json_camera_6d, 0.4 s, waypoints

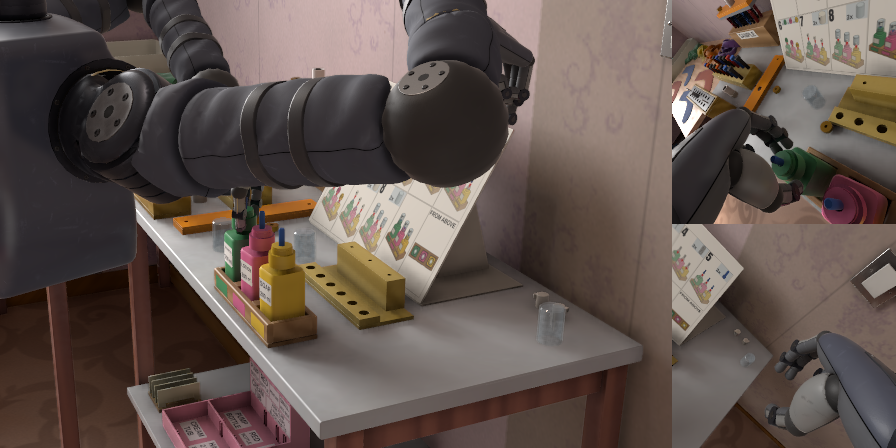R 163 -113 1119, -1 94 34, 79 -20 59, 38, tips 15 21 125, 24 73 125, 6 73 125, -10 40 66, -21 39 60. L -132 -13 1418, -2 94 34, -12 33 -94, 38, tips 15 -20 125, 24 -73 125, 6 -73 125, -10 -40 66, -22 -39 60. Base. Camera 1413, 1 -94 -34
{"right": {"position": [0.163, -0.113, 1.119], "rotation": [-0.619, -0.274, 0.736, 0.785, -0.200, 0.586], "gripper": 0.038, "thumb": [0.015, 0.021, 0.125], "index": [0.024, 0.073, 0.125], "middle": [0.006, 0.073, 0.125], "ring": [-0.010, 0.040, 0.066], "little": [-0.021, 0.039, 0.060]}, "left": {"position": [-0.132, -0.013, 1.418], "rotation": [0.993, 0.055, -0.107, -0.119, 0.333, -0.935], "gripper": 0.038, "thumb": [0.015, -0.020, 0.125], "index": [0.024, -0.073, 0.125], "middle": [0.006, -0.073, 0.125], "ring": [-0.010, -0.040, 0.066], "little": [-0.022, -0.039, 0.060]}, "base": [0.000, 0.000, 0.000]}

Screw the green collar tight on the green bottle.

{"right": {"position": [0.163, -0.113, 1.119], "rotation": [-0.619, -0.274, 0.736, 0.785, -0.200, 0.586], "gripper": 0.037, "thumb": [0.015, 0.021, 0.125], "index": [0.024, 0.073, 0.125], "middle": [0.006, 0.073, 0.125], "ring": [-0.010, 0.040, 0.066], "little": [-0.021, 0.039, 0.060]}, "left": {"position": [-0.133, -0.011, 1.417], "rotation": [0.993, 0.047, -0.110, -0.119, 0.332, -0.936], "gripper": 0.038, "thumb": [0.015, -0.021, 0.125], "index": [0.024, -0.073, 0.125], "middle": [0.006, -0.073, 0.125], "ring": [-0.010, -0.040, 0.066], "little": [-0.021, -0.039, 0.060]}, "base": [0.000, 0.000, 0.000]}
